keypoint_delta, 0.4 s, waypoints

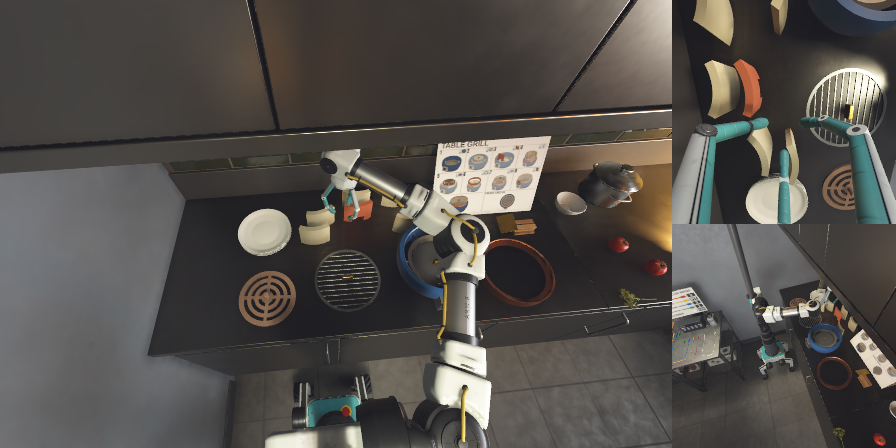R 25 784 578, 0 100 -2, -44 -2 -90, 56, tips 0 -34 199, 30 17 199, -30 17 199. Base. Head -6 56. Camera 1848, 0 83 55, 100 0 0

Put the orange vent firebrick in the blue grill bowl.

R548519564460498516546500493t500500500i500500500m500500500 B500500500 E500500
